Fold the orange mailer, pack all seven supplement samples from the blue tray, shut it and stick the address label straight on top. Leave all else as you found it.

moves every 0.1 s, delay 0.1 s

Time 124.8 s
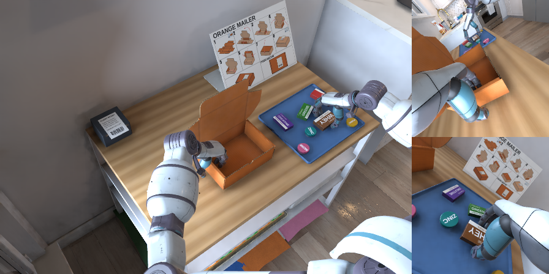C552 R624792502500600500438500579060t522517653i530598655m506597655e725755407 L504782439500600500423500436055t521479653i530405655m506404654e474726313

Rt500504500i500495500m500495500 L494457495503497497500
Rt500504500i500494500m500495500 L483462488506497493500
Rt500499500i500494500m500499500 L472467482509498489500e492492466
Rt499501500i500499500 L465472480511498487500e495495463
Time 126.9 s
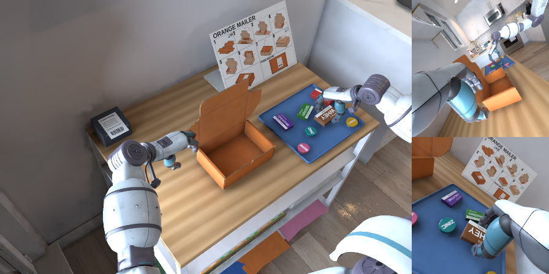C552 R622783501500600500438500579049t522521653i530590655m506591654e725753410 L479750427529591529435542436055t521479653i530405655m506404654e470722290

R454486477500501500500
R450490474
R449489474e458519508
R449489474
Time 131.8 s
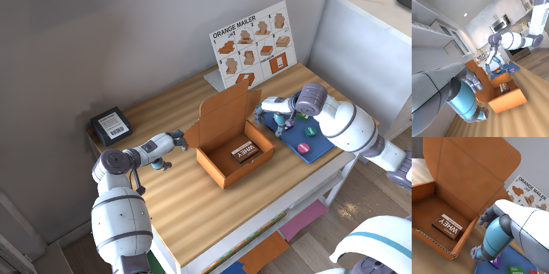C552 R561769476500600500431500572068t521513654i530602655m506602655e673767422 L473747426535586536439550439055t521479653i530405655m506404654e471724288

R550507544500491500500 L499500500
R550509545500491500500
R550511545500491500500
R549511544500492500500
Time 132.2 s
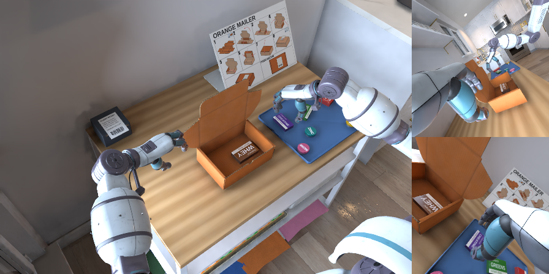C552 R581772494500600500422500563068t521513654i530602655m506602655e694759427 L473747425535586536439550439055t521479653i530405655m506404654e471724288

R549512544500492500500
R547512542500492500500
R534519530500494500500e517491500
R519523516500497500500
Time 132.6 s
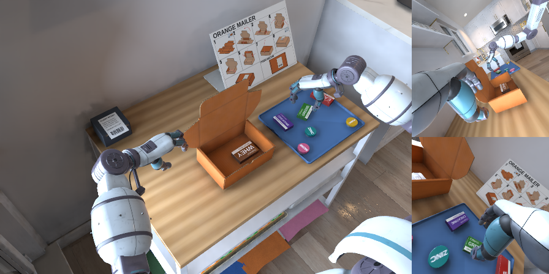C552 R601778511500600500415500553068t521513654i530602655m506602655e709750430 L473747425535586536439550439055t521479653i530405655m506404654e471724288

R506518505
hold
hold
hold
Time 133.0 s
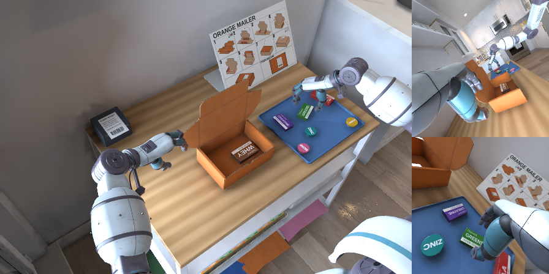C552 R604783514500600500414500551068t521513654i530602655m506602655e710750428 L473747425535586536439550439055t521479653i530405655m506404654e471724288

R500509501t500502500i500499500m500498500
R500518502t500505500i500496500m500495500
R500522501m500495500
R500518501t500504500i500495500m500495500
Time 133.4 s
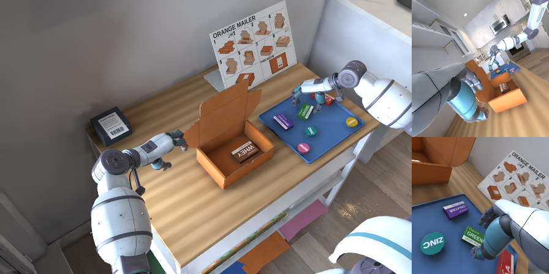C552 R604789514500600500414500551061t521517654i530599655m506598655e710751427 L473747425535586536439550439055t521479653i530405655m506404654e471724288

R500512500t500504500i500495500m500495500
R500507500t500504500i500494500m500495500
Rt500504500i500494500m500495500
Rt500504500i500494500m500495500
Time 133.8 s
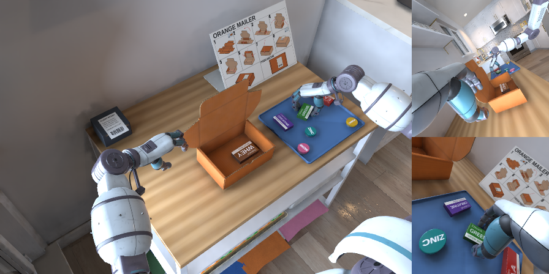C552 R604792514500600500414500551053t521520654i530593655m506593655e709752426 L473747425535586536439550439055t521479653i530405655m506404654e471724288

Rt500505500i500493500m500495500
Rt500505500i500493500m500495500
Rt500506500i500493500m500495500
Rt500507500i500493500m500495500
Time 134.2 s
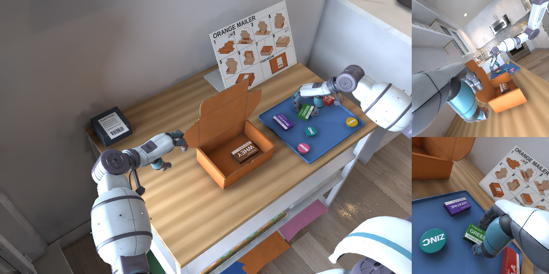C552 R604792514500600500414500551044t521521654i530586655m506587655e709752426 L473747425535586536439550439055t521479653i530405655m506404654e471724288

Rt500503499i500498499m500495500
Rt501509498i500493498m500498499
Rt501517497i500489497m500497498
Rt502524495i499486496m500495497
Rm500495498
